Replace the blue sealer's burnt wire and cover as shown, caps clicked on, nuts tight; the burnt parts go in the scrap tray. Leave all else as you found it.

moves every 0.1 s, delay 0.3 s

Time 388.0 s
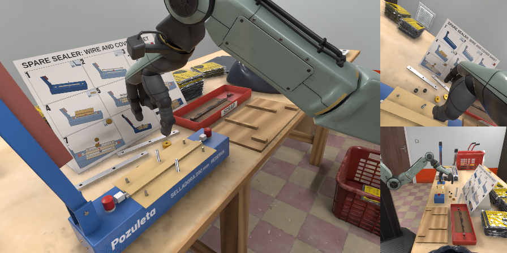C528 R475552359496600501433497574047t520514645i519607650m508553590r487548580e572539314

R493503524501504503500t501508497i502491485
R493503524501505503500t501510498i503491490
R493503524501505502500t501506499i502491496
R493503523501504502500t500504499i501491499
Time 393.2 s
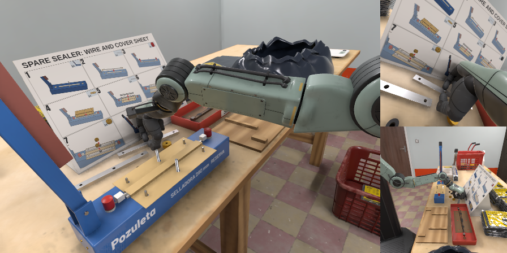C528 R464586390487599505450489586002t522539628i524569630m508552580r487549571e567533325

R501486499
R501479499m500502499r500502499
R500470500
R500460500
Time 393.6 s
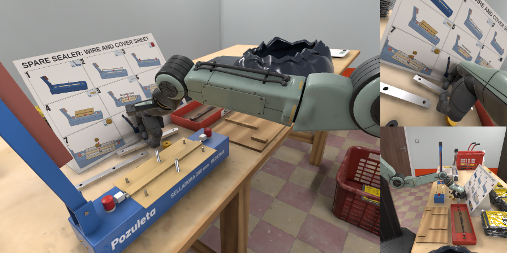C528 R464584390487599505450489586003t522539628i524569631m508553577r487550569e567533325

R501457497
R504461492500499499500
R509469483500497499500
R514479473500495500500
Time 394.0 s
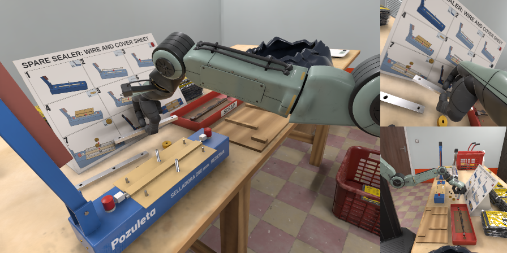C528 R464571390486599505450489586003t522539628i524569631m508554576r487552567e566532325

R518488463500494500500
R521495455499493499500
R523500452499492499500
R524502451499492499500
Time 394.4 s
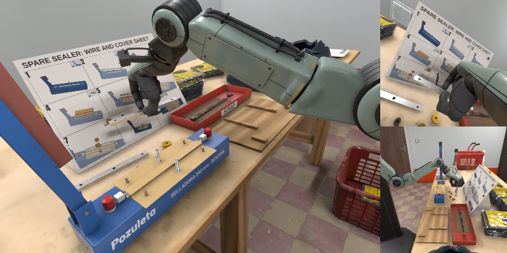C528 R467557383486599505446488584003t522539628i524569631m508555576r487552567e568534322

R525502451499492499500
R525501451499492500500
R522502455500493500500
R518505462499494499500
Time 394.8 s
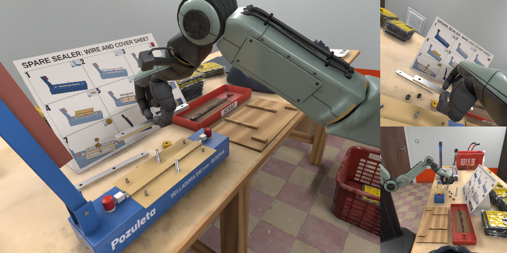C528 R476556362486599503437488577003t522539628i524569631m508555576r487552567e579542313

R512510474499495499500
R506514486
R503513495
hold
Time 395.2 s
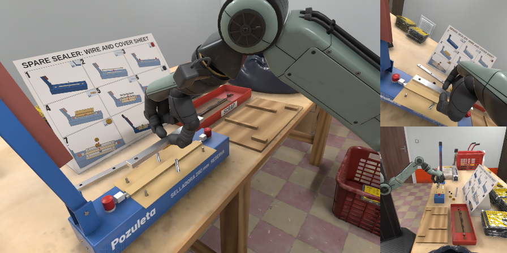C528 R486557343485599502430488570003t522539628i524569631m508555576r487552567e591547305

R501502499
hold
R500500500
hold
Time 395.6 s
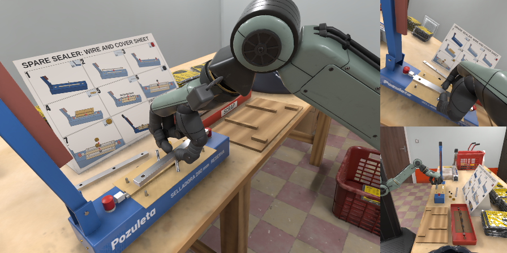C528 R487561339485599501428489569003t522539628i524569631m508555576r487552567e595548304

hold
hold
R500503500499501500500
R499506501497502501500
R499508501
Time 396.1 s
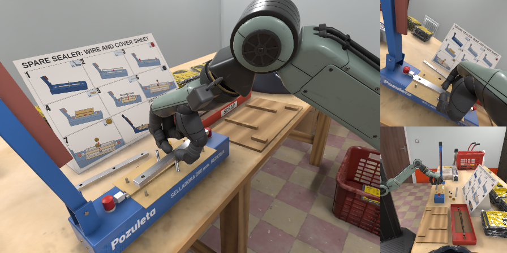C528 R487562339485599501428489569003t522539628i524569631m508555576r487552567e595548304

R500507500
R500507500
R500506500
hold
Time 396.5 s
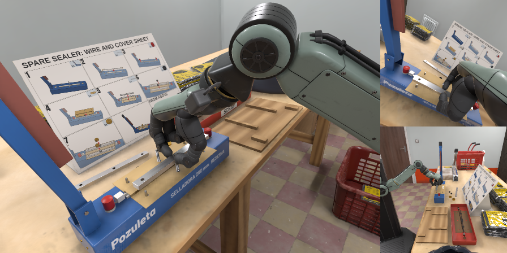C528 R487564339485599499430490570003t522539628i524569631m508555576r487552567e595549304

hold
R500500500
hold
hold
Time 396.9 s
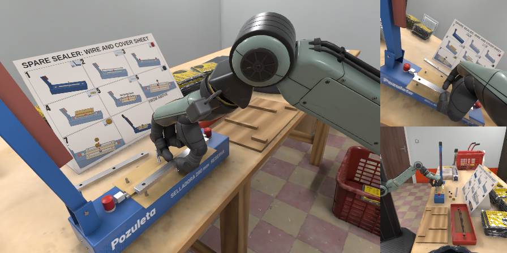C528 R487566339485599499430490570003t522539628i524569631m508555576r487552567e597549304

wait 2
R500503500
R501506501499500500500
R501506501
R500505500
R500505500
R500504500
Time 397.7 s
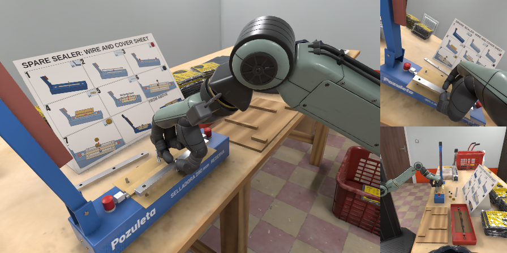C528 R487568339485599498430490570003t522539628i524569631m508555576r487552567e597549303

R500502500
R500501500t502510496i502490494
hold
hold
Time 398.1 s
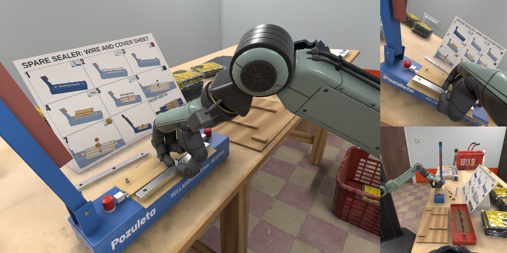C528 R487570339485599498430490570003t522539628i524569631m508555576r487552567e598549303

hold
hold
hold
Rt501505498i501495497
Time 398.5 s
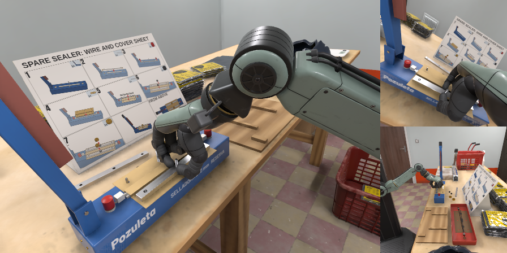C528 R487570339485599498430490570004t522539629i524569631m508555576r487552567e598549303

Rt499500500i500499500
Rt500499500i500501500
Rt500499500
Rt500498500i500502500
Ri500502500
Rt500495500i499507500m500499505r500498505
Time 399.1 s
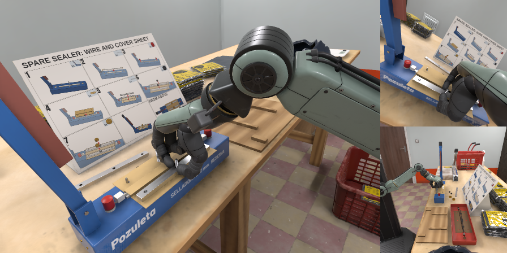C528 R487570339484599498430490570005t522538629i524570631m508555576r487552567e598549303

Rt500497500m500500507r500499506
Rt500499500m500500507r500499506
Rm500500507r500499506
Rm500500503r500498505
Rm500500503r500498505
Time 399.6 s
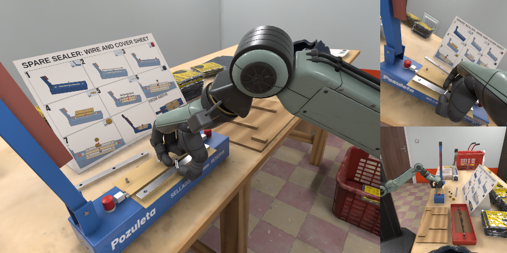C528 R487570339485599498430490570011t522534629i524576630m508554582r487551572e598549303

Rm500500502
Ri500502500
Rm500499502
R500495501t500499500i499503500
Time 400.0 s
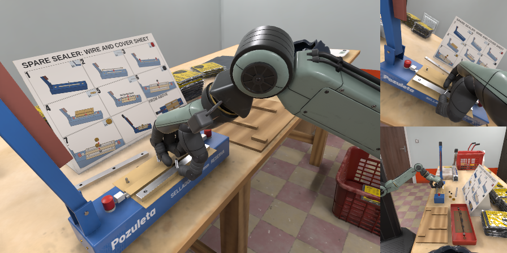C528 R487570339484599498430490570011t522535629i524576630m508554587r487548579e598549303

R499486501
R495478502i500501500m500500501
R490473504
R483475509500501499500i500499500
R473482514500502498500
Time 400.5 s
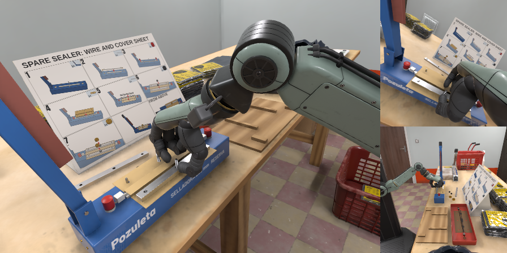C528 R487567340484599498430490570012t522535629i523579630m508553589r487548580e597549304

R464490518500503498500
R458496521500504498500
R455499522501504498500
R454499523501504498500
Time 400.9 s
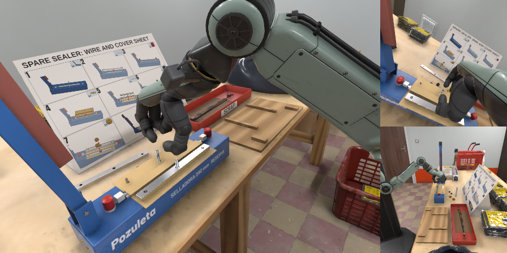C528 R479557344486599498431491571012t522534629i523579630m508553590r487548580e585545307

R457502522501504499500
R462506520501503500500
R470513515501503500500
R479520510
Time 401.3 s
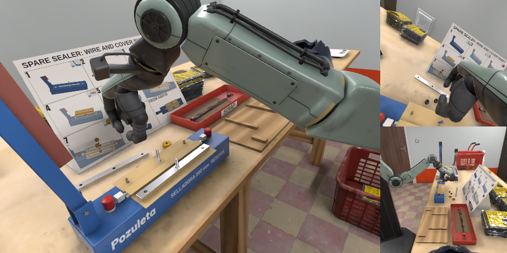C528 R460557354490599499435494575012t522534629i523578630m508553590r487548580e566535313

R487528506500501501500
R494535503
R499535500
R501529499501500501500
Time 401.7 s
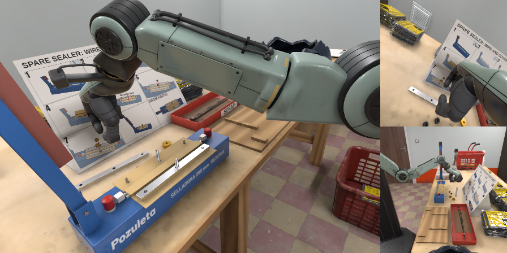C528 R447562361492600500437495578012t522534629i523578630m508553590r487548580e555526317

R501519499
R501509499
hold
R500500500
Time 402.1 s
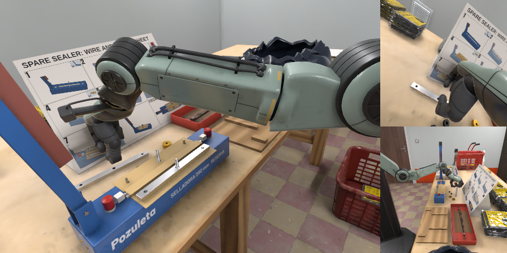C528 R445576362492600500438495578012t522534629i523578630m508553590r487548580e555526317

hold
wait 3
R497506497
R494512495
R494513495
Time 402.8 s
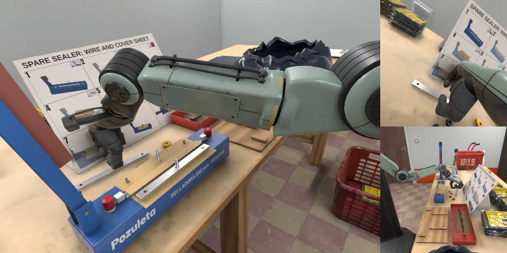C528 R445578362491600500438494578012t522534629i523578630m508553590r487548580e555527317

R497512497
R499511499500500500500
R500510500
R500506500
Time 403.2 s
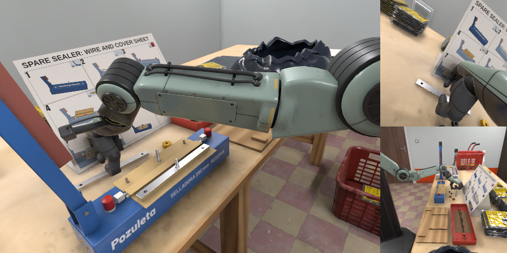C528 R443582360491600500438495578012t522534629i523578630m508553590r487548580e554525316

R500502500
hold
hold
Rt500501500i500498500
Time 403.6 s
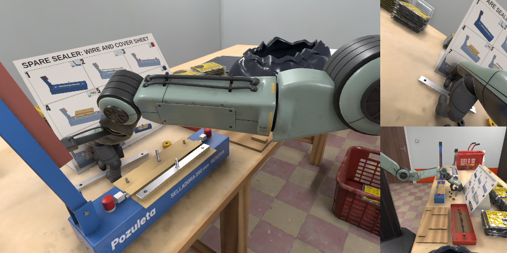C528 R443586360491600500438495578012t522534629i523578630m508553590r487548580e553525316

Rt501505500i501495500
hold
Ri500495500
Ri500495500
Rt500501500i501495500
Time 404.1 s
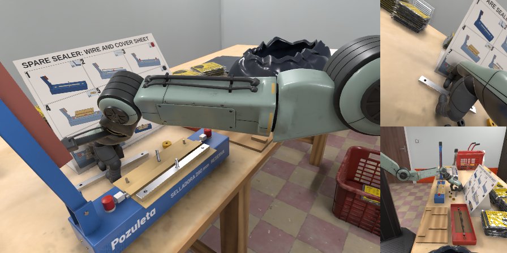C528 R443586360491600500438495578008t522537629i524575631m508553590r487548580e553525316

Rt500502500i500499500
Rt500500499i500498499
Rt501504497i501495497m500500497r500500497
Rt501507496i502491495m500499496r500500496
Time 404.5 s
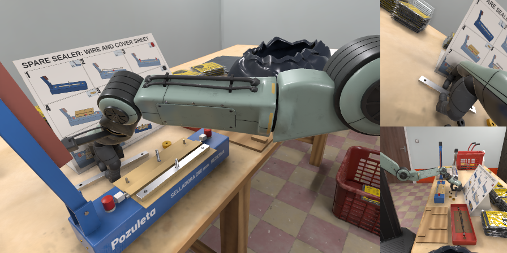C528 R443586360491600500438495578003t523539629i524571631m508553590r487548580e553525316

Rt501508496
Rt501510496i502490495m500500496r500500496
Rm500500496
Rm500500496r500500497
Rm500500496r500501497
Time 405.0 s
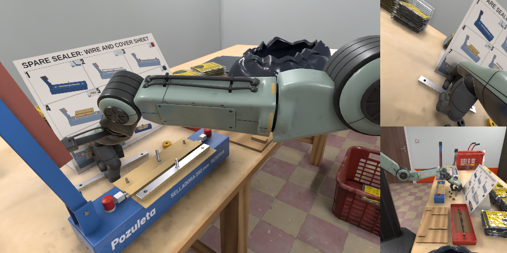C528 R443586360491600500438495578002t523540628i525570630m508552586r487548576e553525316

Ri501490495m500500496r500501497
R500498500
R500496500m500501497r500501497
R500493500
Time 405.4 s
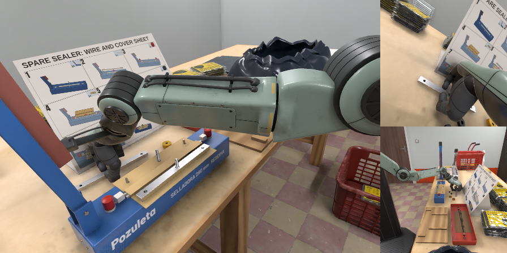C528 R443586360491600500438495578002t523540628i525569630m508552580r487549572e553525316

R500490500
R500485500m500501499r500502499
R500478500
R500469500
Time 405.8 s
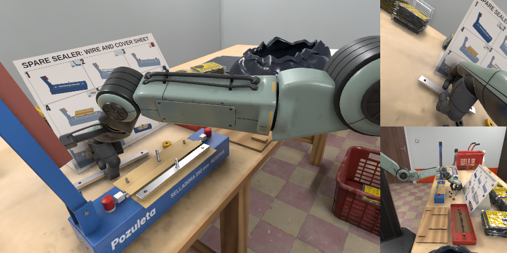C528 R443584360491600500438495578003t523540628i524569631m508553577r487550568e553525316

R501462500
R503461499
R507464497500499499500
R515471493500498499500
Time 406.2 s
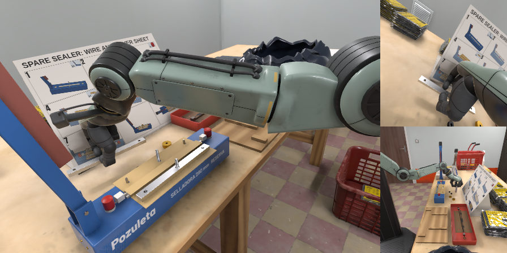C528 R443573360491600500438494578003t523540628i524569631m508554576r487552568e553525316

R523478490500497500500
R533488486499495500500
R540495483499494499500
R544499482500495499500
